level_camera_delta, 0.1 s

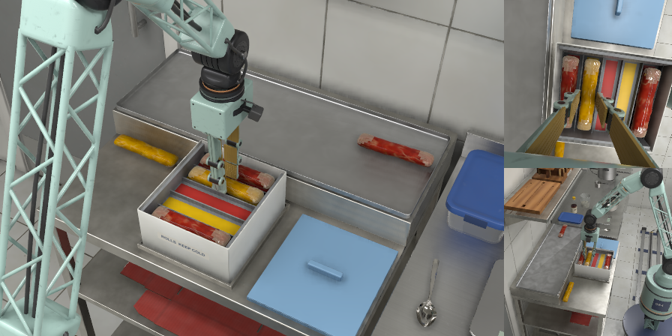R -60 1083 1111, 0 100 0, -49 0 -87, 40. Base. Camera 1209, 0 69 72, 100 0 0

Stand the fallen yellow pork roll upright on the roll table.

R493476505500500500503 B500500500
